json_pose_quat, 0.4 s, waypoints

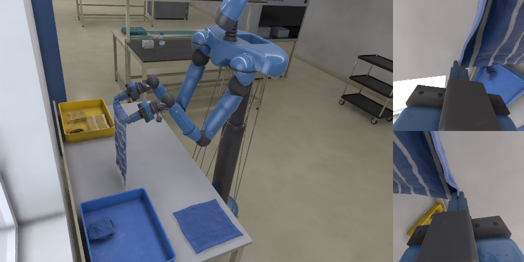R 631 -131 1282, 93 -1 -38, 38 -1 93, 5. L 635 107 1281, 93 -1 -38, -38 0 -93, 3. Base. Camera 971 1324 2045, -44 -72 -54, -88 45 11
{"right": {"position": [0.631, -0.131, 1.282], "rotation": [0.398, 0.591, 0.582, 0.392], "gripper": 0.005}, "left": {"position": [0.635, 0.107, 1.281], "rotation": [0.391, -0.583, 0.590, -0.398], "gripper": 0.003}, "base": [0.000, 0.000, 0.000]}

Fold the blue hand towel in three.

{"right": {"position": [0.606, -0.131, 1.231], "rotation": [0.362, 0.614, 0.604, 0.356], "gripper": 0.003}, "left": {"position": [0.610, 0.107, 1.231], "rotation": [0.356, -0.605, 0.614, -0.361], "gripper": 0.000}}
